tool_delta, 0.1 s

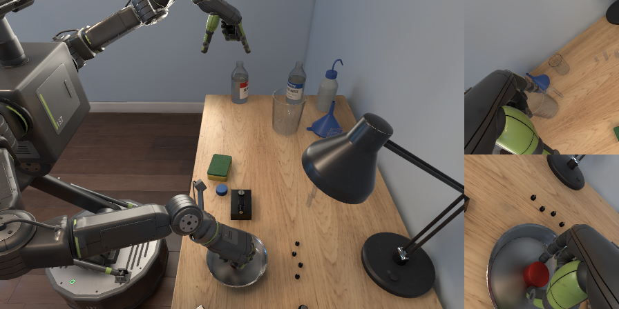R 4 695 374, 0 100 0, 100 0 -4, 23, tips 14 21 124, 14 74 125, 6 45 63, -10 42 56, -22 42 51. L -19 348 796, 0 100 0, -100 0 2, 72, tips 15 12 123, 16 -105 124, 6 -44 75, -10 -40 66, -22 -39 60. Camera 728, -1 68 73, 100 1 0

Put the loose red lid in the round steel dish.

R500500500500500500505t501497500i501503500m500499505r500498506l500498505 L500500500500500500499t500500500i500500500m501501500r500500500l501500500
